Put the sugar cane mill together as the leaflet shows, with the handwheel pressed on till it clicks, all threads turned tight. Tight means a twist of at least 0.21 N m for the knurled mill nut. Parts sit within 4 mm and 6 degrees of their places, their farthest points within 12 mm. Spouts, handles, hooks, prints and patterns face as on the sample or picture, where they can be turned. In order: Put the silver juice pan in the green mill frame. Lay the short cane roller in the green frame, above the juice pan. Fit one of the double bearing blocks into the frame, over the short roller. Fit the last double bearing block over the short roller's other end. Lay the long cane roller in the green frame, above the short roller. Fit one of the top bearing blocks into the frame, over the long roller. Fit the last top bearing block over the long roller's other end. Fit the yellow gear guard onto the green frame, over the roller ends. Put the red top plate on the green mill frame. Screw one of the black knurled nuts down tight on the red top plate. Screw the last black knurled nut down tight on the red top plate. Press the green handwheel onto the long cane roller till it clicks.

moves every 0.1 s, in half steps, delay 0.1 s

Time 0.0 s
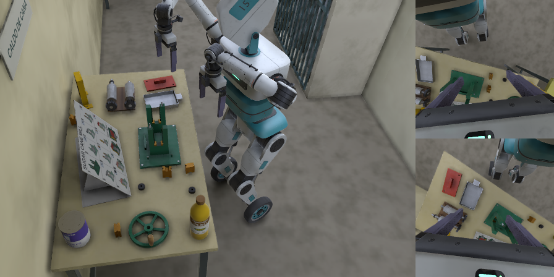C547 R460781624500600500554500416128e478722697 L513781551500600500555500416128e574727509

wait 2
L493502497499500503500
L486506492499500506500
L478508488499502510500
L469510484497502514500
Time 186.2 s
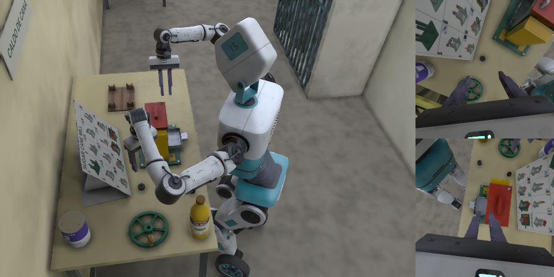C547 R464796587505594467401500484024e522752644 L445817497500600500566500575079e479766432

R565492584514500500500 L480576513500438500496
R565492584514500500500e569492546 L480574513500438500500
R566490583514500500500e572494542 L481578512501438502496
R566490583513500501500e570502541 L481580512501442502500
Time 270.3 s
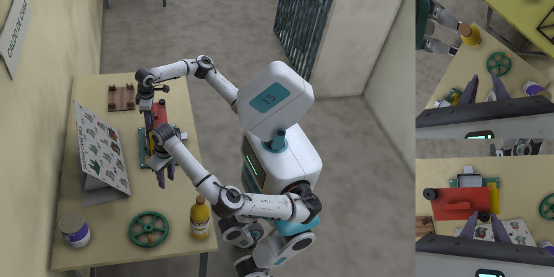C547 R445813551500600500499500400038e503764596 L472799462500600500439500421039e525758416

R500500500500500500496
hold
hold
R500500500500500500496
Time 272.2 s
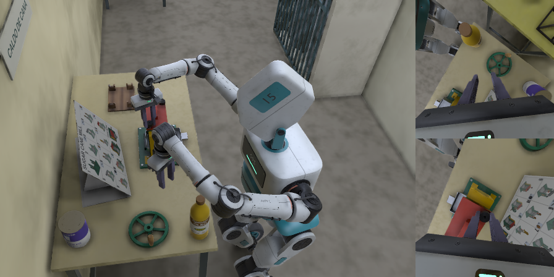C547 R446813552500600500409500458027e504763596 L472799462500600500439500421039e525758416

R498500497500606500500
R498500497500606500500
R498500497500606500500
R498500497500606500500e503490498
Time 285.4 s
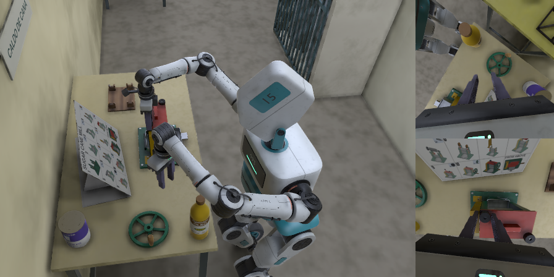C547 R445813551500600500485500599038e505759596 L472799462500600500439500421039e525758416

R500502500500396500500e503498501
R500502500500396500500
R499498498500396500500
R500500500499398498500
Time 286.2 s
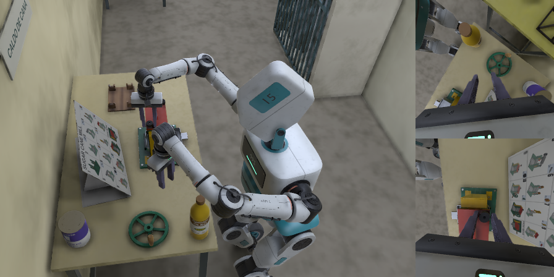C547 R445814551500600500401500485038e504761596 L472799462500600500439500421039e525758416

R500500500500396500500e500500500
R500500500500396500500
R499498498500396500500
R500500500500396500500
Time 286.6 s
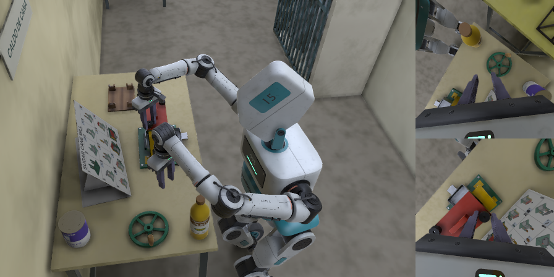C547 R445814551500600500441500420038e504762596 L472799462500600500439500421039e525758416

R500500500500398500500
R500500500500428500500
R500500500500470500500
hold
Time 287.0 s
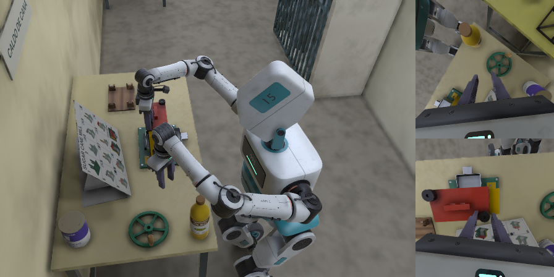C547 R445814551500600500498500400038e503764596 L472799462500600500439500421039e525758416

hold
R500500500500500500496
hold
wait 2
R500500500500500500496
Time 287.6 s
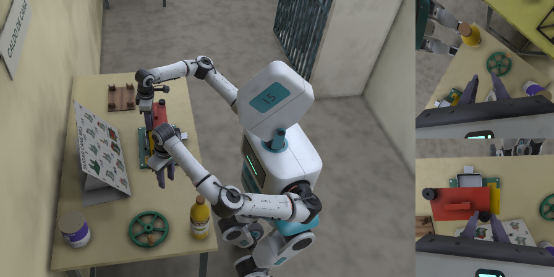C547 R445814551500600500499500400034e503764596 L472799462500600500439500421039e525758416

hold
R500500500500500500496
hold
R499500498500500500496
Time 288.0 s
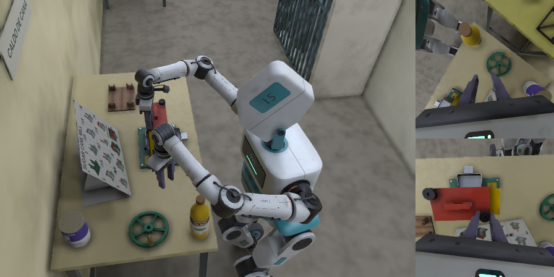C547 R445814551500600500499500400027e503764596 L472799462500600500439500421039e525758416

hold
R499500498500514500496e506492501
R499500498500552500500
R499500498500588500500
R499500498500602500500
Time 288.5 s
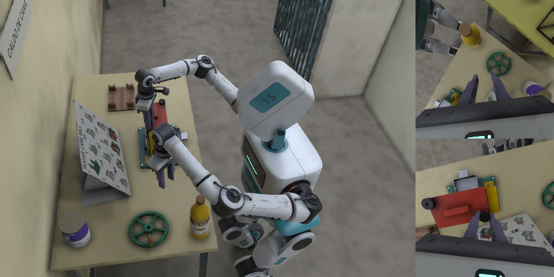C547 R445814552500600500473500404027e503763596 L472799462500600500439500421039e525758416

R499500498500604500500
R499500498500604500500e504490500
R499500498500604500500
R499500498500604500500
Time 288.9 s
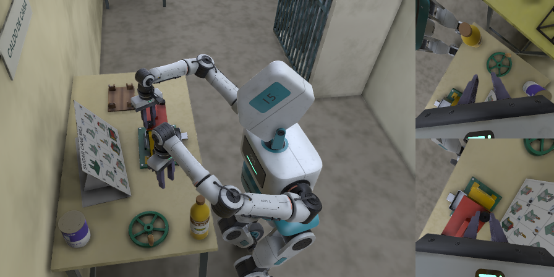C547 R446814552500600500413500451027e504763596 L472799462500600500439500421039e525758416

R499500498500604500500
R498500497500604500500e501490497
R498500497500604500500
R498500497500606500500
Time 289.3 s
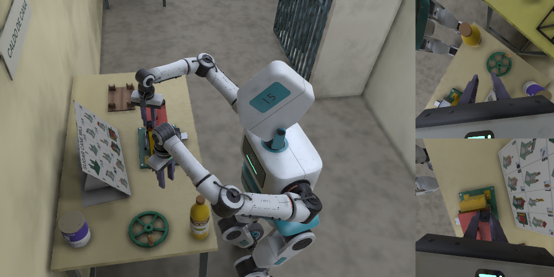C547 R446814552500600500404500527027e504761596 L472799462500600500439500421039e525758416

R498500497500606500500
R498500497500604500500e502490496
R496500498500604500500
R496500498500604500500
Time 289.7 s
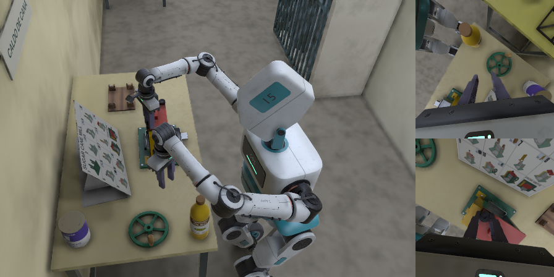C547 R446814552500600500451500587027e505760596 L472799462500600500439500421039e525758416

R496500498500604500500e502490496
R496500498500606500500
R496500498500606500500
R497500499500604500500
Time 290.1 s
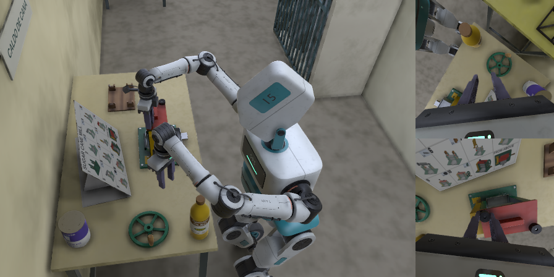C547 R446814551500600500527500596027e505758596 L472799462500600500439500421039e525758416

R497500499500604500500e502488496
R497500499500604500500
R497500499500604500500
R497500499500606500500
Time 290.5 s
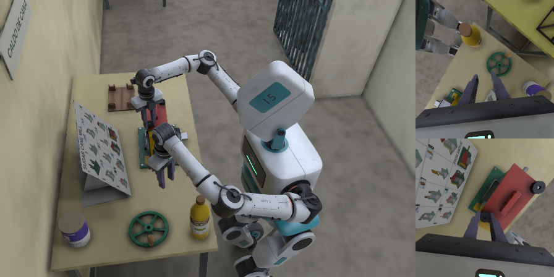C547 R446814551500600500587500550027e506757595 L472799462500600500439500421039e525758416

R497500499500606500500
R497500499500604500500
R497500499500596500500
R497500499500572500500
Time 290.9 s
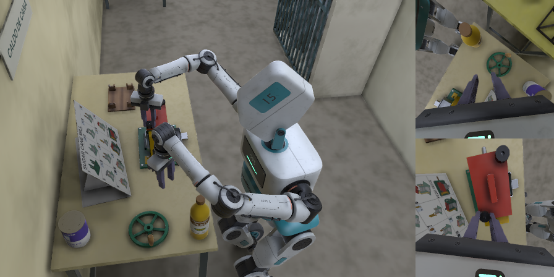C547 R446814551500600500597500474027e506756595 L472799462500600500439500421039e525758416

R497500499500552500500
R499500498500542500500
R499500498500540500500e503490498
R499502498500538500500e513464487
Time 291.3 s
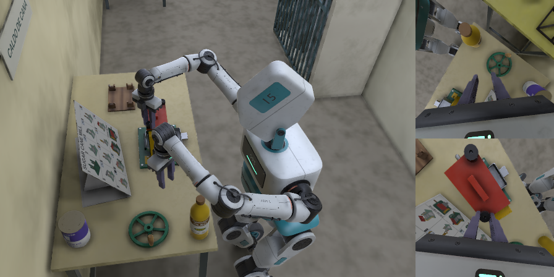C547 R445814551500600500579500439027e506755594 L472799462500600500439500421039e525758416

R499500498500524500500e513464487
hold
hold
hold
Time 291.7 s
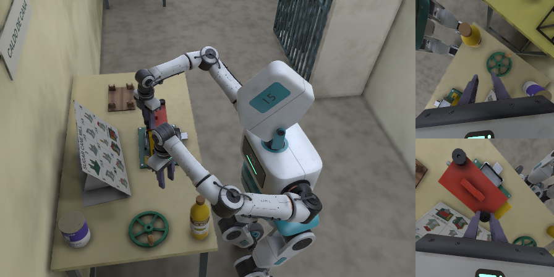C547 R445814551500600500569500428027e508750593 L472799462500600500439500421039e525758416

R499500498500500500511
hold
hold
hold
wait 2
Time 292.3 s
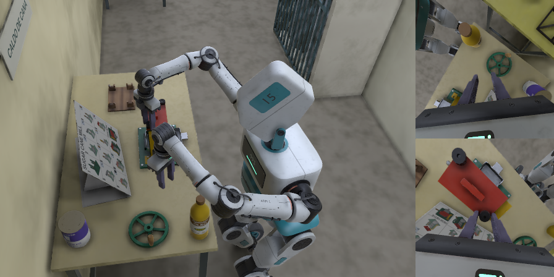C547 R445814551500600500569500428038e508750592 L472799462500600500439500421039e525758416

R501500502500492500500
R500500500500456500500e493528511
R500502500500418500500
R499502503500400500500
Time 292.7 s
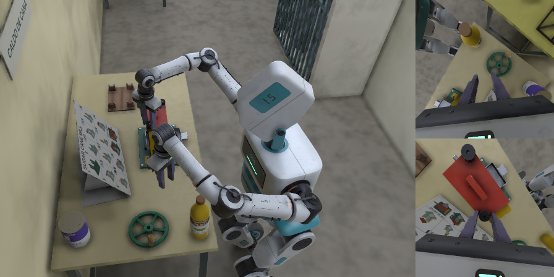C547 R445814551500600500584500446038e507752593 L472799462500600500439500421039e525758416

R500498500500396500500
R500500500500396500500
R500502500500396500500
R500502500500396500500
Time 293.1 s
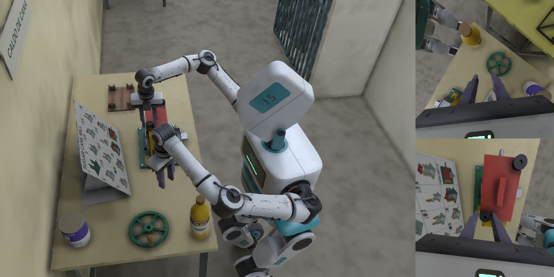C547 R445814551500600500598500521038e506756595 L472799462500600500439500421039e525758416

R500500500500404500500
R500500500500440500500
hold
hold
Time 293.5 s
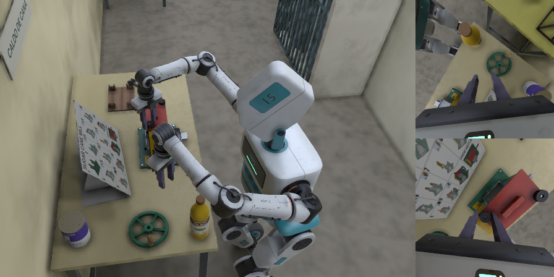C547 R445814551500600500572500570038e505758595 L472799462500600500439500421039e525758416

hold
R500500500500500500496
hold
hold
R500500500500500500496
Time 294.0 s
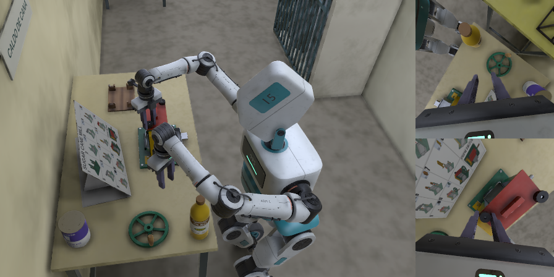C547 R445814551500600500572500570034e505758595 L472799462500600500439500421039e525758416

hold
R500500500500500500496
hold
R497500499500500500496
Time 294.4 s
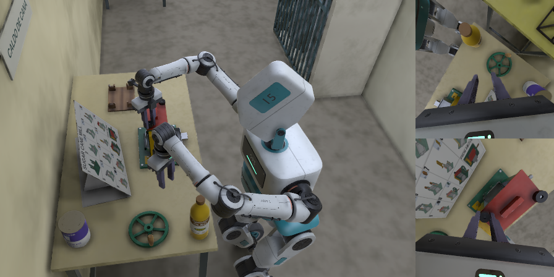C547 R446814551500600500572500570027e505758595 L472799462500600500439500421039e525758416

hold
R499500498498500501496
R499500498498514501500
R499500498500536500500e502494499
R497500499500552500500
R497500499500558500500
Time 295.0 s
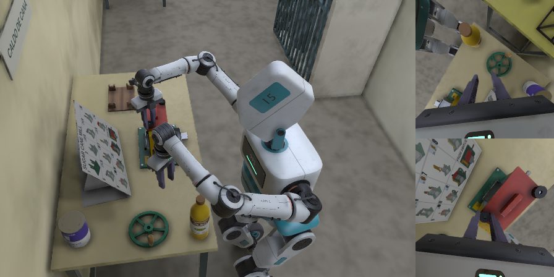C547 R446814551500600500580500560027e505758595 L472799462500600500439500421039e525758416

R497500499500546500500
hold
hold
R499500498500502500500
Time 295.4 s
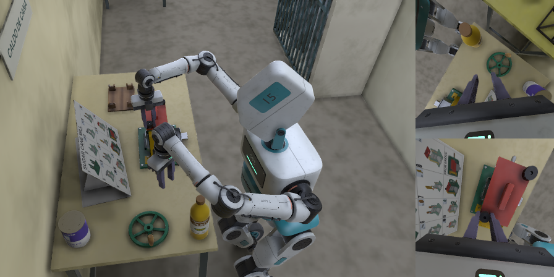C547 R446814551500600500594500533027e505757595 L472799462500600500439500421039e525758416

hold
hold
R497500499500542500500e503490498
R497500499500584500500
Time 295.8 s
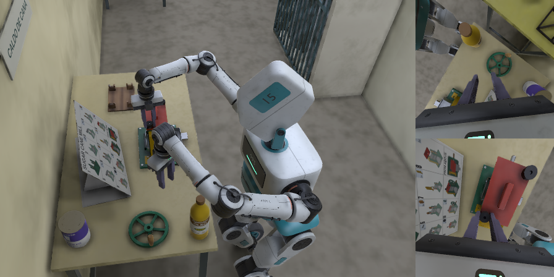C547 R446814551500600500595500533027e505757595 L472799462500600500439500421039e525758416

R497500499500600500500
R499500498500598500500
R499500498500578500500
R499500498500556500500
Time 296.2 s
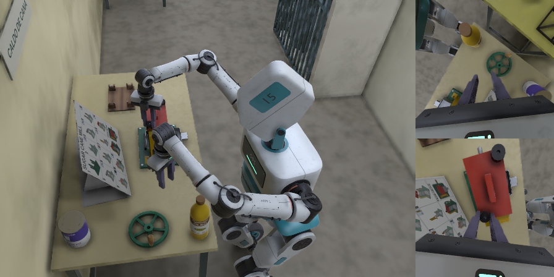C547 R446814551500600500595500469027e506756595 L472799462500600500439500421039e525758416

R497500499500548500500e501490494
R498500501500546500500
R500500500500544500505e511466488
R500500500500534500505e512460485
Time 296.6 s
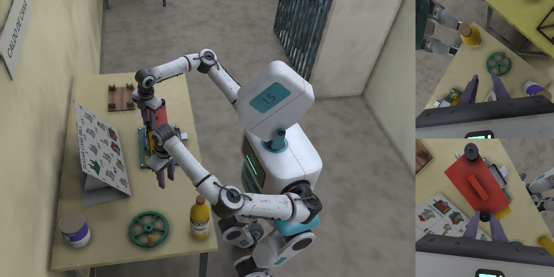C547 R445814551500600500580500440029e506754594 L472799462500600500439500421039e525758416

hold
hold
hold
hold
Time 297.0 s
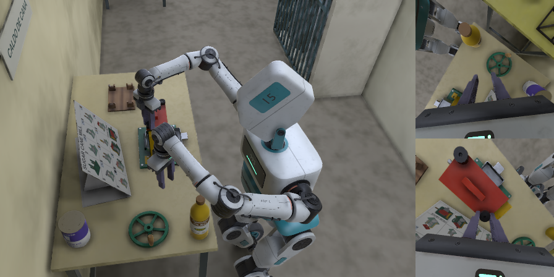C547 R445814551500600500571500430029e508749593 L472799462500600500439500421039e525758416

R501500502500506500510
hold
hold
hold
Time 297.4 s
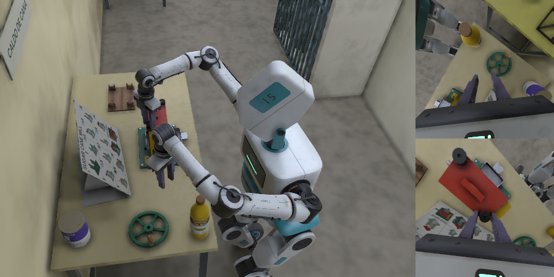C547 R445814551500600500570500429039e508749593 L472799462500600500439500421039e525758416

R499488498 L500488500e497508507
R499474498e498500497 L502476496500498500500e494512509
R501454494500498500500e497498495 L510464486500490500500e504488500
R503444486500496500516 L518456477500482500500e520462483
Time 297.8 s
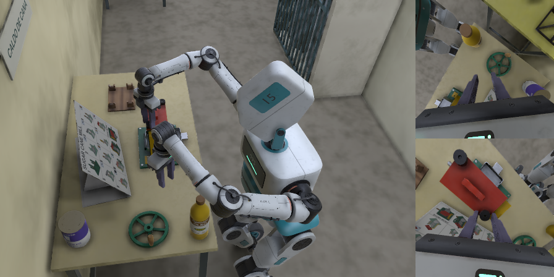C547 R445811551500600500570500428039e508749592 L472797462500600500439500421039e524759417

R503456456500486500500 L529464463500472500500e529456460
R504482424500478500500 L535480454500466500500e535462443
R504512405502472499500 L535494450500464500500e540466440
R507528401500470500500 L536500452502462499500e542468443
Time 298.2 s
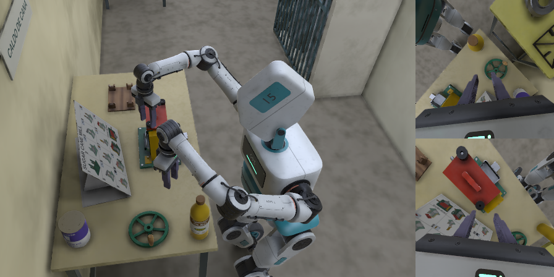C547 R446803542500600500576500435055e506745586 L478789455499600500456500410039e530751409

R508534400498470501500 L537500451502462499500e540478444
R508534400498470501500 L537498451499464498500e541482448
R506536400500470500500 L537500451499464498500e544480453
R506536400500472500500 L536500452500462500500e544484453
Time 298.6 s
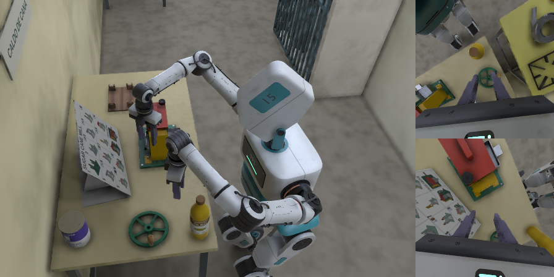C547 R447810520500600500589500454055e499744574 L486789444499600500483500401039e539746396

R506534400498472501500 L536500452502462499500e541494456
R506532400498470501500 L537500451501464497500
R507534401497470499500 L537500451499464498500
R506534400497470499500 L536500452500464500500
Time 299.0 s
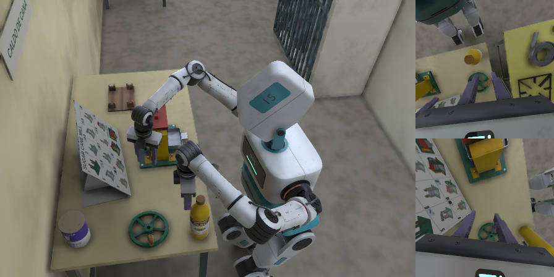C547 R449817498500600501597500475055e493745558 L494789433500600500511500401039e549744386

R506534400498472501500 L536500452500464500500
R507536399499472503500 L537500451499462498500
R507536401498470501500 L537500451499462498500e545500467
R507536401500470500500 L536500452500464500500e546502469
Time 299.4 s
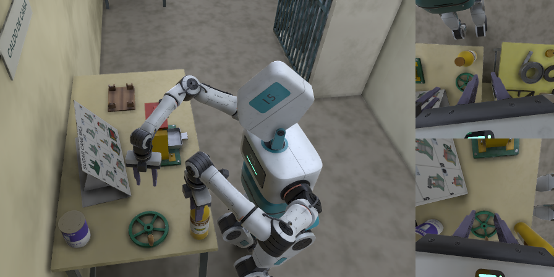C547 R450825476500600500600500497055e488751540 L502789422500600500539500408039e558745377

R507536401500472500500 L536500452500464500500e547506470
R507538406498472501500 L537500451501464497500e546510471
R503548430498478501500 L537500451501464497500e545510474
R500556455498488501500 L536500452500464500500
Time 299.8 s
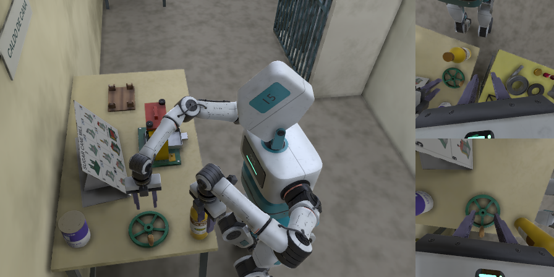C547 R452833454501600500598499520055e489760519 L510789411500600500563500422039e569746370

R499546479 L536500452500464500500
R499528494499498503500 L536500452499462498500
R500514500 L537500451499462498500
L536500452500464500500
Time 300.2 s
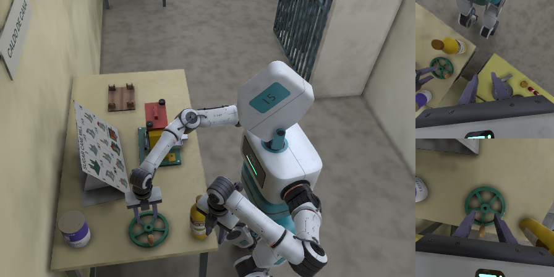C547 R452843448500600500597500526055e489766513 L518790400500600501582500443039e579749365

L536502452500464500500
L537506453499464498500e543516485
L531518459499468498500
L524530466499476498500
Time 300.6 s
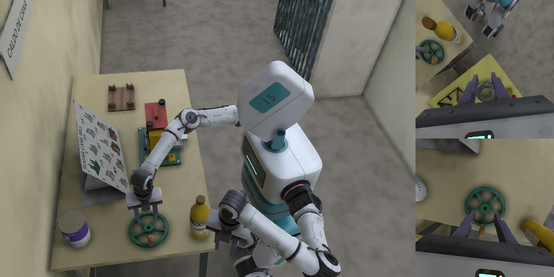C547 R452843448500600500597500526055e489766513 L526790390500600501595500468039e588754361

L513534480500486500500
L505526492
L502514499
L501504502499500498500
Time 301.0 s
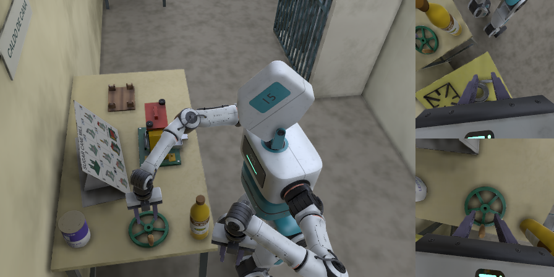C547 R452843448500600500597500526055e489766513 L529796385500600501598501480039e593759358

hold
L500500500
hold
hold
R500510500
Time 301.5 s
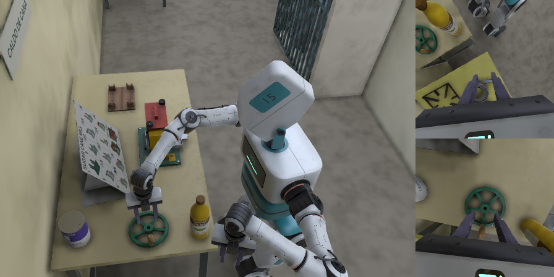C547 R452843448500600500597500526055e489766513 L529797385500600500598500480039e593759358

R501522502
R501536502
R501546502
R501546502
